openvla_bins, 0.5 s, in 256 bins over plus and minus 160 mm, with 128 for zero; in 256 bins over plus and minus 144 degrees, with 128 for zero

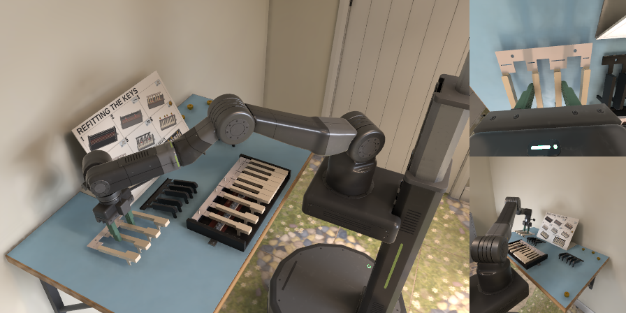R -320 212 1254, 17 82 55, 44 -56 70, 53. Base. Camera 1004, 1 -78 -63

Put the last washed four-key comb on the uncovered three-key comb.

128 92 100 128 128 128 99 128 128 128
